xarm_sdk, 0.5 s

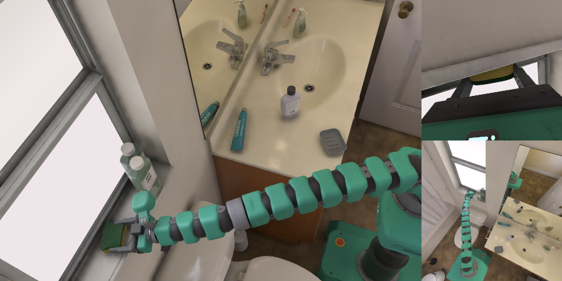R 890 521 630, 91 35 -24, -36 93 -1, 78. Camera 312 770 1759, 32 -49 -81, -91 -39 -12
arm.set_servo_cartesian([890.0, 520.9, 629.9, -177.7, 76.1, -156.4])
arm.set_gripper_position(601)

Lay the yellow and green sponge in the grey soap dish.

arm.set_servo_cartesian([889.6, 481.8, 626.1, -177.7, 76.2, -156.3])
arm.set_gripper_position(587)
